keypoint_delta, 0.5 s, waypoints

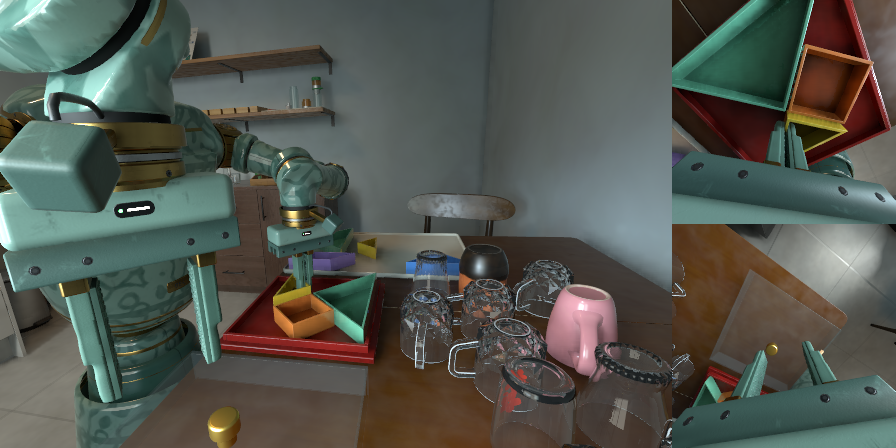R -125 137 191, 0 100 -1, -83 -1 -56, 50. L -72 259 565, -1 100 1, -84 0 -55, 3. Base. Camera 310, -1 25 97, 100 5 0

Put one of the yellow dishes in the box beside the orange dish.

R499499500 L499515501489500489514500505 B500500500
